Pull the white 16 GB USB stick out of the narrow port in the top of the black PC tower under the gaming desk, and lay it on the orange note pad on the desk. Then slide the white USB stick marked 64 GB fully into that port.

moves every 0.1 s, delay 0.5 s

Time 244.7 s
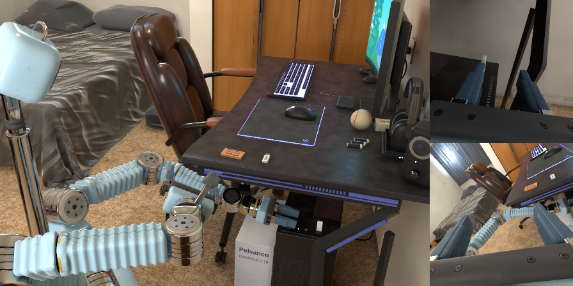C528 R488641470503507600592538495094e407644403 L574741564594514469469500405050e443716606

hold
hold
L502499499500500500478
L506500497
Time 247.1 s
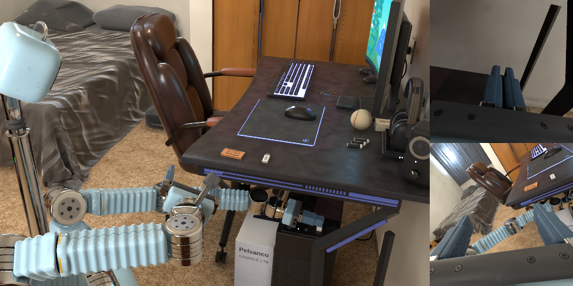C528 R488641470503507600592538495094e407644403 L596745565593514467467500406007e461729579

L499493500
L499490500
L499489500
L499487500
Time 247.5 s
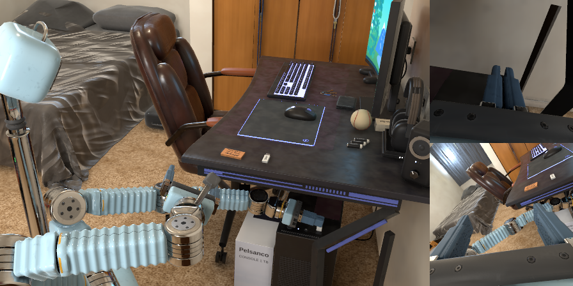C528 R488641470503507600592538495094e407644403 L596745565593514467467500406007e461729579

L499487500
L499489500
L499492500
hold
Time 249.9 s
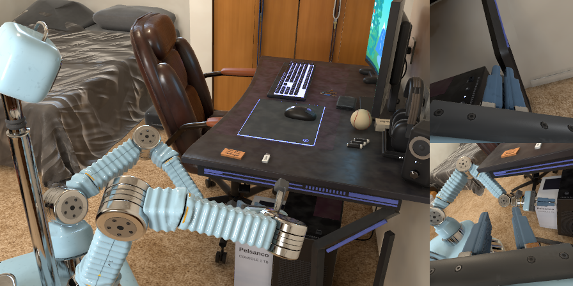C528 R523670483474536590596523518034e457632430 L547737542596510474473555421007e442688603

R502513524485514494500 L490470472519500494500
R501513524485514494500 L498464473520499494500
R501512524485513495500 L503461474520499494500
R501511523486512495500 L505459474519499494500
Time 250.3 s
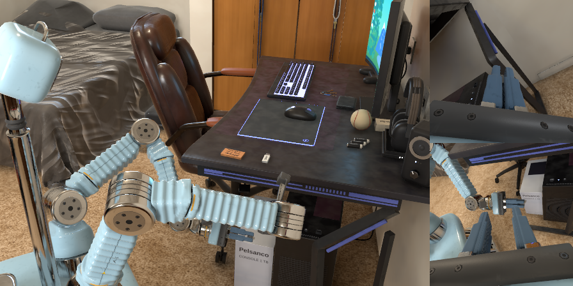C528 R528679492484553583598519506034e459632434 L530734530597508477479576439007e443678597

R501509520488511495500 L505459475519500494500
R500507517490509495500 L504461476518500494500
R500505512493507497500 L504465479516499495500
R499502508495504498500 L503471482513499496500
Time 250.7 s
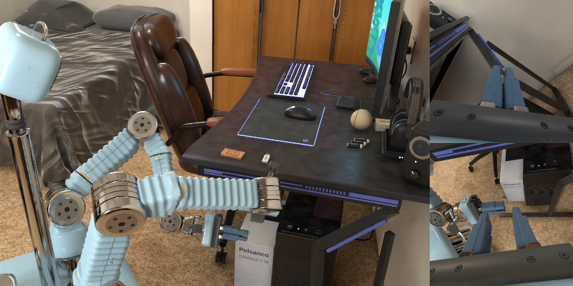C528 R529685502503570571598511485034e454631432 L527722519598505479487592462007e444667587

L502478488510500497500
L501485492507500498500
R500498500
L500496498501500499500
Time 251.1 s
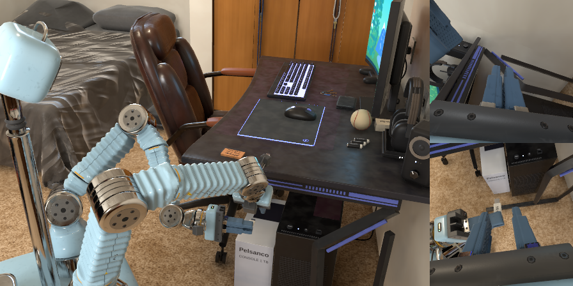C528 R530689510516580557595502470034e453630434 L529707509598502480496599487007e441655575

hold
hold
hold
hold
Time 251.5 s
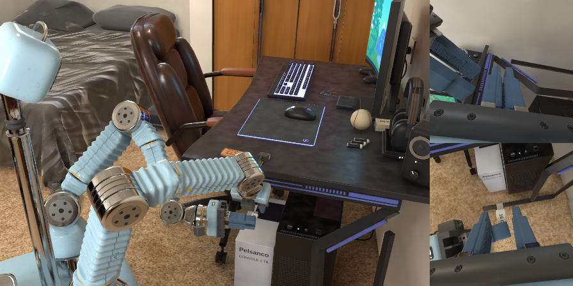C528 R530690511518582554595500468034e453630435 L530699505598500481500600500007e439649569

hold
R498498501
hold
R498497500
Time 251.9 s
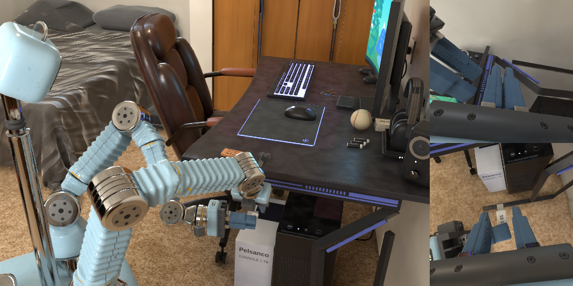C528 R530690511518582554595500468034e453630435 L530699504598500481500600500007e439649568

hold
hold
hold
R499501502
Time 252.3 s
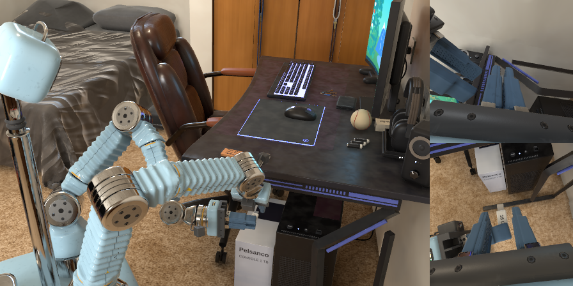C528 R530690511518582554595500468034e453630435 L530699504598500481500600500007e439649568

R500504504
R501508506
R501511508
R501513510499501500500
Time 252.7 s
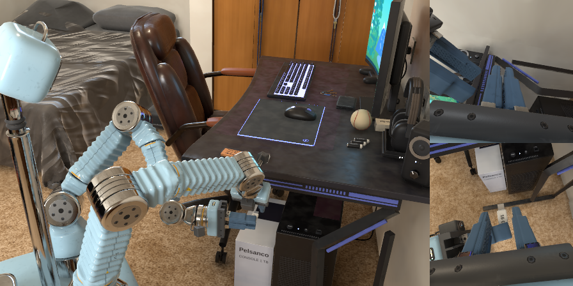C528 R530689511518582554595500468034e453630435 L530699504598500481500600500007e439649568

R501513510
R501509508
R501505505
R500501502
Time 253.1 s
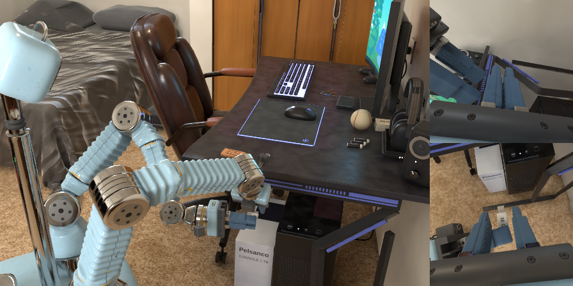C528 R530692512518582554595500468034e454630436 L530699504598500481500600500007e439649568

hold
hold
R499498501500500500466
hold
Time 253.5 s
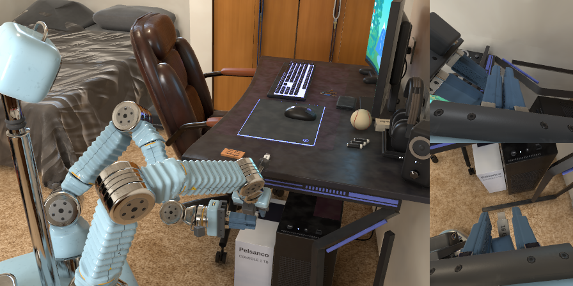C528 R531697516518582554594500467034e456630440 L530699505598500481500600500007e439649568

hold
hold
R499499500
hold
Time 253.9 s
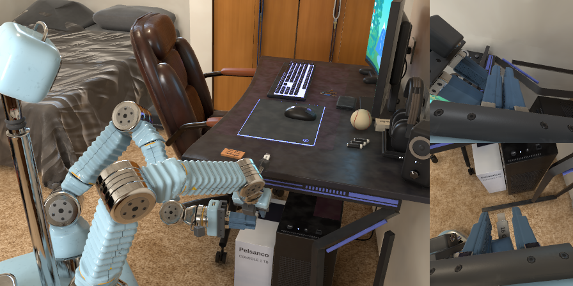C528 R531698516519582554594500467033e456630441 L530699504598500481500600500007e439649568

hold
L499498501500500500511
hold
hold
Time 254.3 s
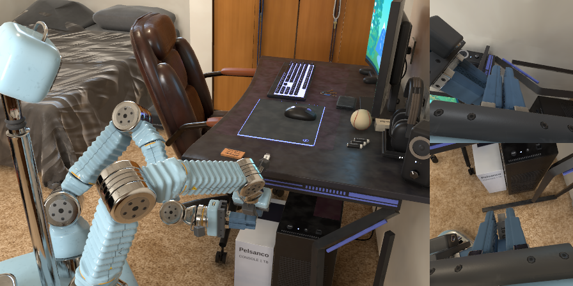C528 R531698516518582554594500467017e456630441 L530699505598500481500600500007e439649568

hold
R500498501
R501498504
R503497507
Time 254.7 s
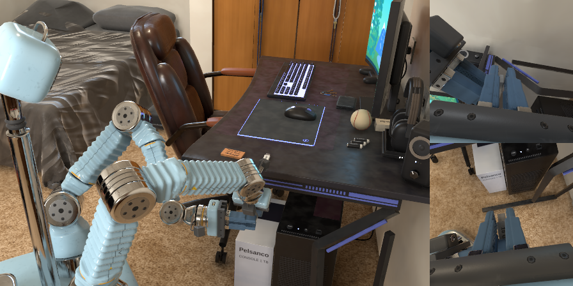C528 R531698516518582554594500467017e456630441 L530699505598500481500600500018e439649568

R505495510
R506489512
R507482512500499499500
R505472510500496499500
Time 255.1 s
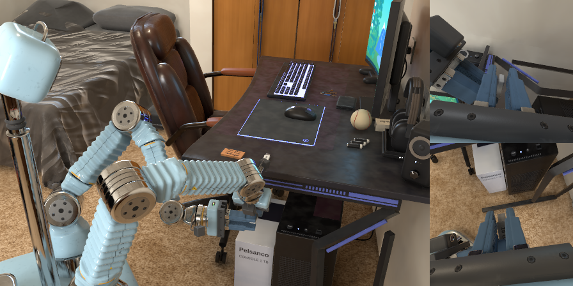C528 R531698517518582554594500467017e456630441 L530699505598500481500600500018e438649568

R503462506500493500500
R498457508501491500500
R492457514501489500500
R485463524500488500500
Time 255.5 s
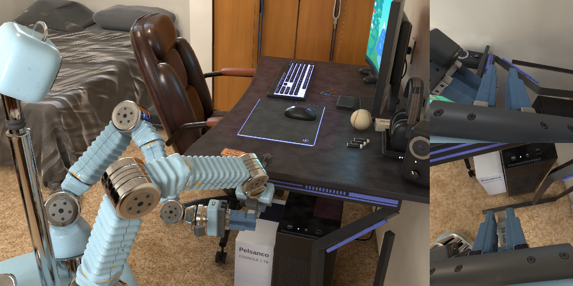C528 R534695521518582554595500467017e458630444 L530699505598500481500600500018e438649568

R480471533500488500500
R476477540500489500500
R473480544500490500500
R473482545500491500500
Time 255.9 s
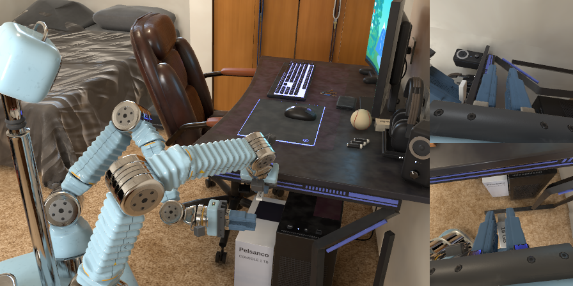C528 R535681524513582556597500477017e459630447 L530699505598500481500600500018e438649568

R475484541501492500500
R480486532501493500500
R486489523501495500500
R491493514500497500500
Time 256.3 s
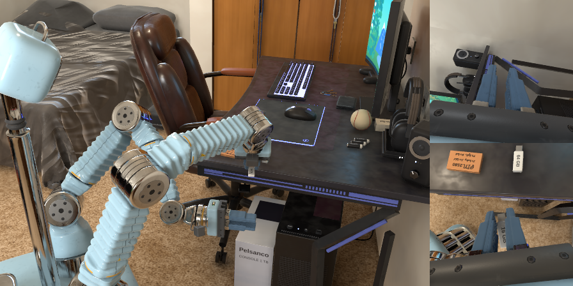C528 R527670538504582557600500493017e461631455 L530699505598500481500600500018e438649568

hold
hold
hold
hold
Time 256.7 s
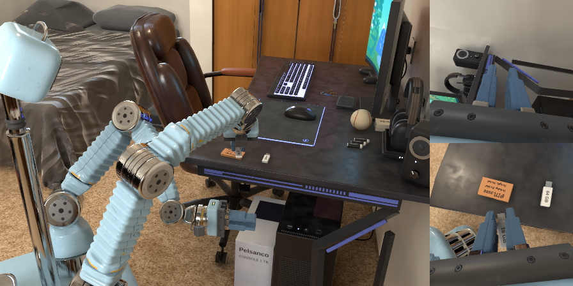C528 R518664553498582557600500503017e462632465 L530699505598500481500600500018e439649568

hold
hold
R500499499
hold
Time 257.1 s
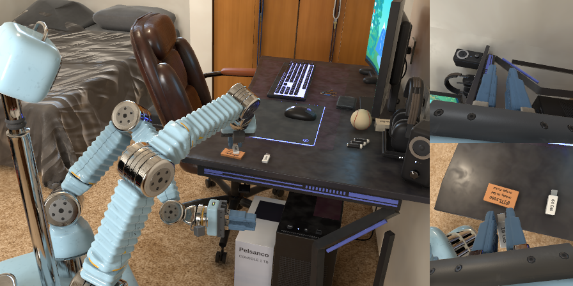C528 R517663555497582557600500505017e463633467 L530699505598500481500600500018e438649568

hold
R499498500
hold
hold
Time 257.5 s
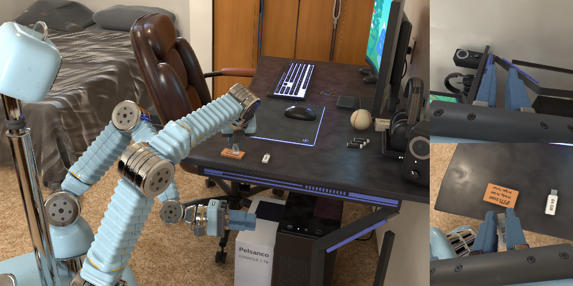C528 R517663555497582557600500505017e463633467 L530699505598500481500600500018e438649568

R499500504
R499503508
R498506516
R497509522
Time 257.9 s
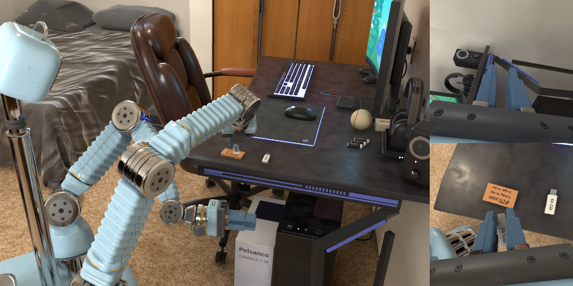C528 R517663555497582557600500505017e463633467 L530699505598500481500600500018e438649568

R497511526
R497512528
R497513525
R498512520
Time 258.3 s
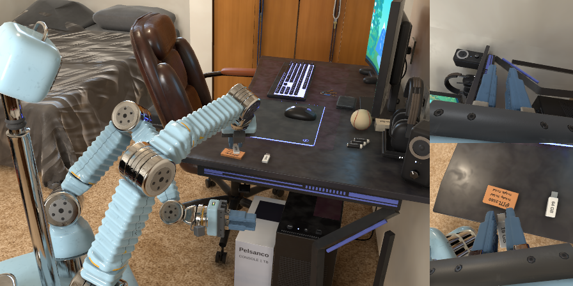C528 R517664557497582557600500505017e463633469 L530699505598500481500600500018e438649568

R499511513
R499510508e499502508
R499508504
R498505502 L499499499
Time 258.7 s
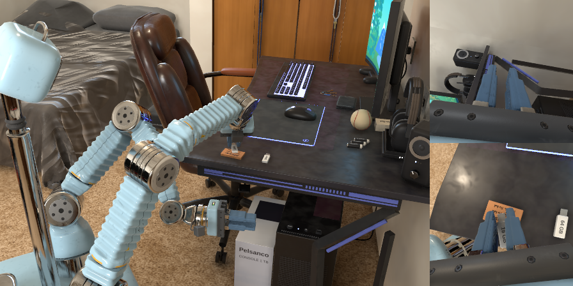C528 R516670568497582556600500505017e465636476 L530699505598500481500600500018e438649568

R499504500
hold
hold
hold
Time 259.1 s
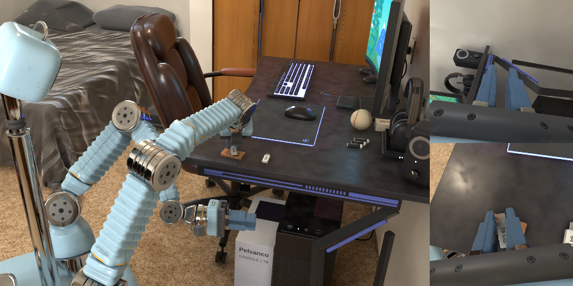C528 R516675573497582557600500505017e465638480 L530699505598500481500600500018e438649568

R499500500500500500517
hold
hold
L499498500
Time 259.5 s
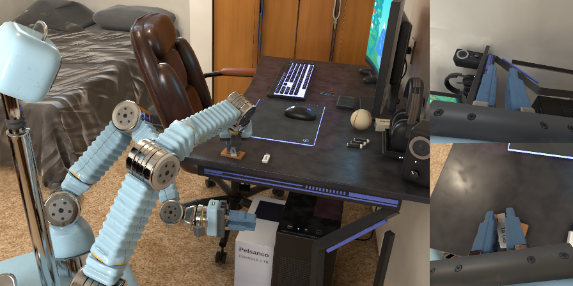C528 R516676573497582557600500505017e465638481 L530699505598500481500600500018e439649568

R499497498
R500493497
R501488494
R502482491500501500500
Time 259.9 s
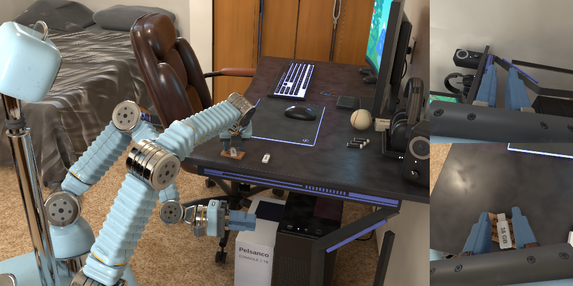C528 R516676573497582557600500505034e465638481 L530699505598500481500600500018e439649568

R507481488500503500500
R516483487500507500500
R527489486500512500500
R537494486500516499500
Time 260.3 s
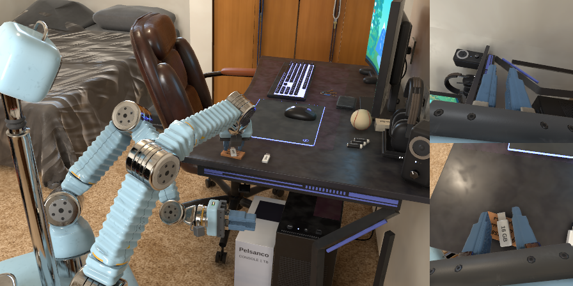C528 R516675573497582557600500505034e465637480 L530699505598500481500600500018e439649568

R541498486500518499500
R540500486501517500500
R532500489501514500500
R523500492500510499500
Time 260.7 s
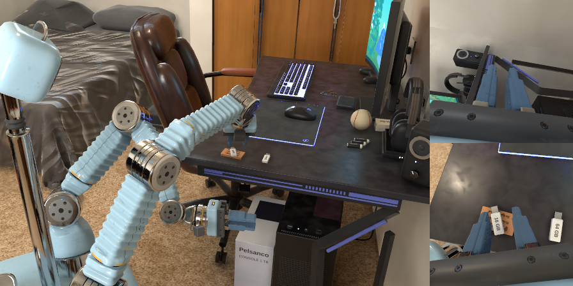C528 R521669568501582557600500498034e465637479 L530699505598500481500600500018e439649568

R513499496500507499500
hold
hold
hold
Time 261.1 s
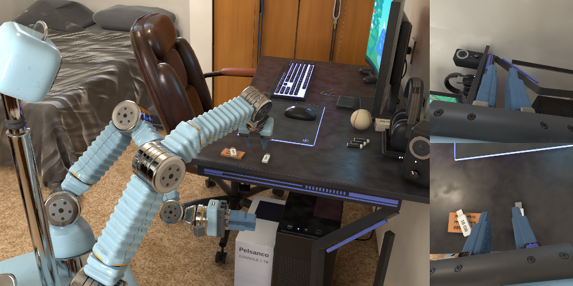C528 R537668562514582556597500476034e468639480 L530699505598500481500600500018e439649568

hold
R500501501
R501503502
R502507505
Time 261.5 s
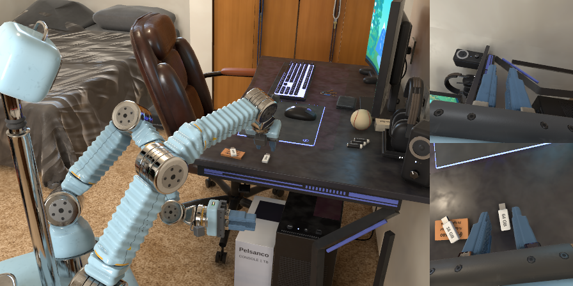C528 R542669561519582554595500468034e470640480 L530699505598500481500600500018e439649568

R502510507
R502513508
R502512508
R502510507
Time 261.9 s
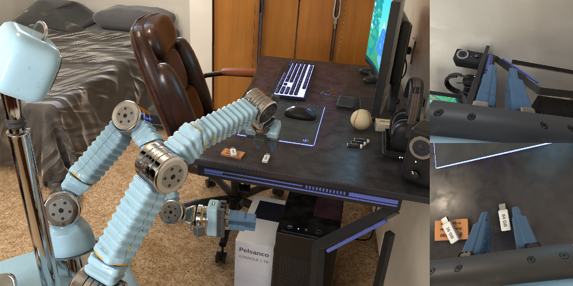C528 R542669561519582554595500468034e469640481 L530699505598500481500600500018e439649568

R502508506
R501505504
R500502503
R500500501500500500500
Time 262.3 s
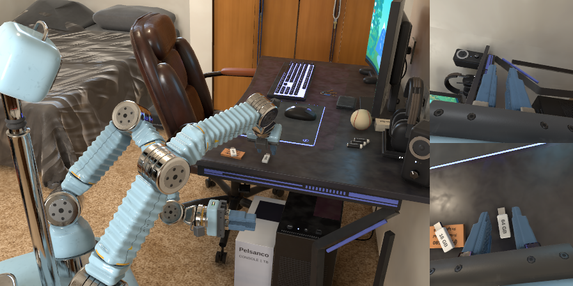C528 R543674564519582554595500468034e471641482 L530699505598500481500600500018e439649568

hold
hold
hold
R499499500500500500466
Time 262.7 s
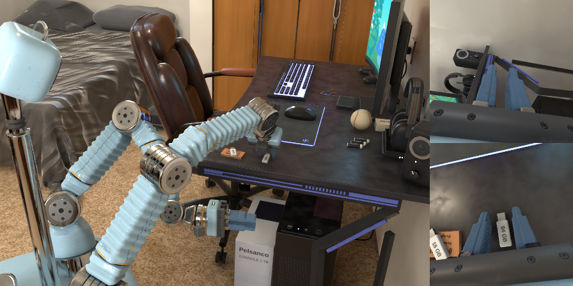C528 R544678566519582554595500468034e471643484 L530699505598500481500600500018e439649568

hold
hold
hold
R499498499
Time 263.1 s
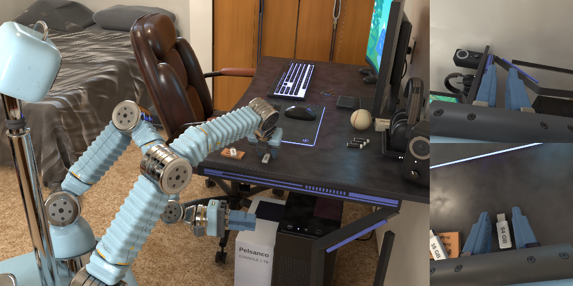C528 R544678566519582554595500468034e472643484 L530699505598500481500600500018e439649568

hold
hold
hold
hold
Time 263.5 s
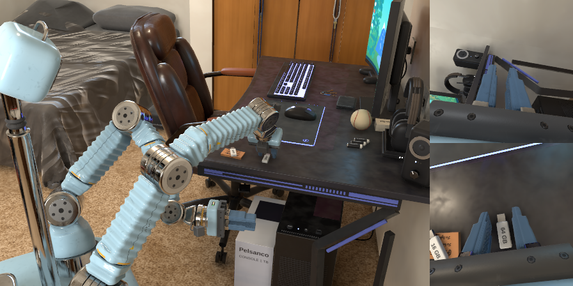C528 R544678566518582554595500468034e472643485 L530699505598500481500600500018e439649568

hold
R499496499 L499498500500500500503
R498492497
R497488492
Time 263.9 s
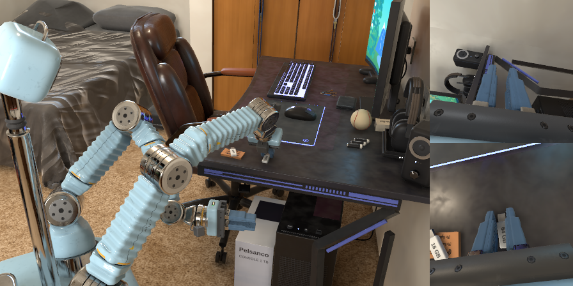C528 R544678566518582554595500468017e472643484 L530699505598500481500600500018e439649568

R496486487
R495486477
R493488467
R491492457500499500500
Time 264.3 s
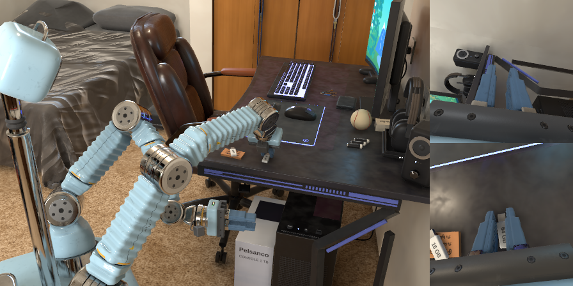C528 R544677566518582554595500468017e472643484 L530699505598500481500600500021e439649568

R490496451
R490498448 L500499500
R490500448
R491505453
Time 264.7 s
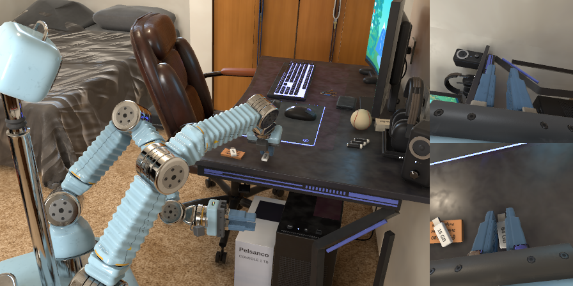C528 R543673559519582554595500468017e470640480 L530699505598500481500600500021e438649568

R492512460
R493523470
R495532479
R496538488
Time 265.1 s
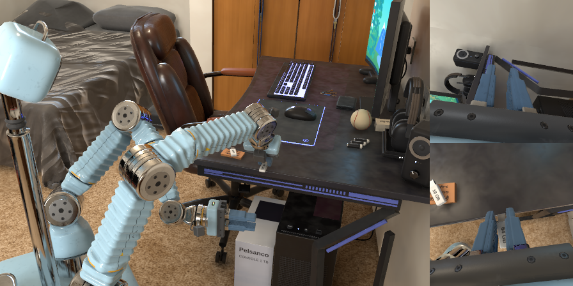C528 R539672540518581555595500469017e463633464 L530699505598500481500600500021e438649568

R497539493499500500500
R497533496
R496525496
R494516493
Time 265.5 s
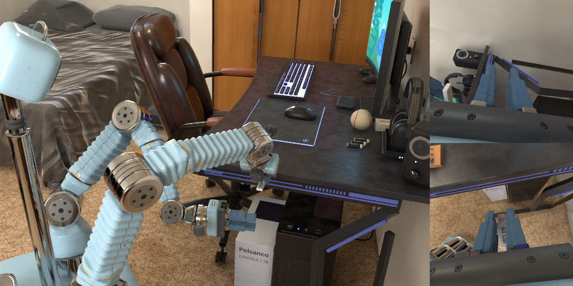C528 R536679525518582555595500469017e458630449 L530699505598500481500600500021e439649568

R493509491
R493503490
R494500490
R495498492
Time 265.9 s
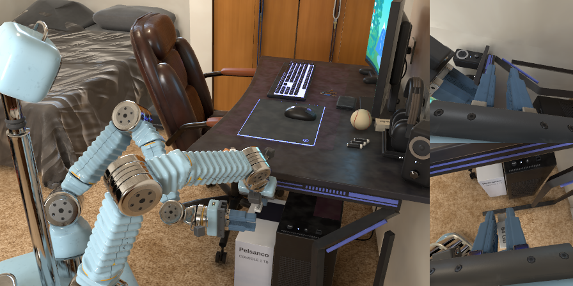C528 R535694522518582554595500469017e459630447 L530699505598500481500600500021e439649568

R497498495
R498498498
hold
L499498500500500500479
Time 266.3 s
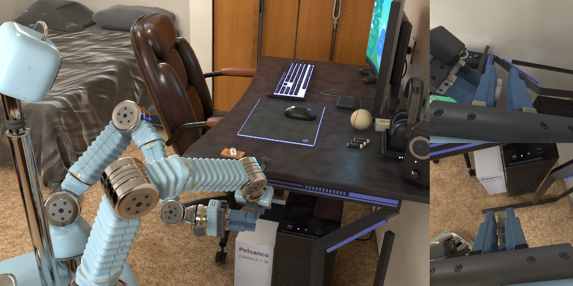C528 R533698518518582554595500469017e457630444 L530699505598500481500600500021e439649568

R499498500
hold
hold
hold
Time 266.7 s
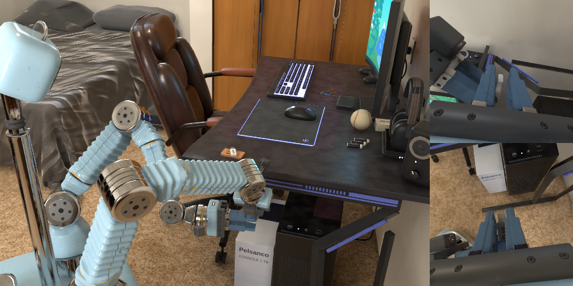C528 R532698517518582554595500469017e456630441 L530699505598500481500600500021e439649568

hold
hold
hold
hold
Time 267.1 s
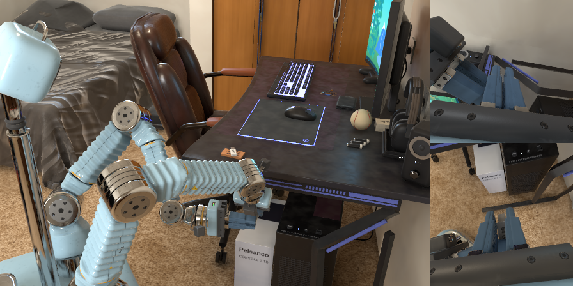C528 R532698517518582554595500469017e456630441 L530699505598500481500600500007e438649568

R499498501
hold
hold
R499498500500500500517
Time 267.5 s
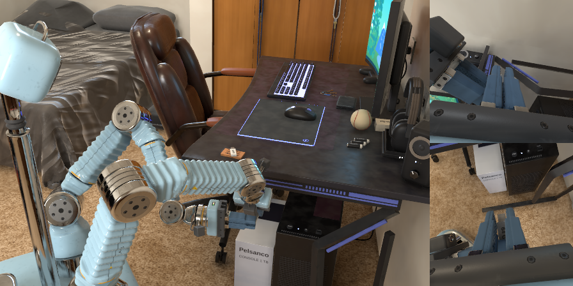C528 R532698517518582554595500469017e456630441 L530699505598500481500600500007e438649568

hold
hold
hold
R498496499
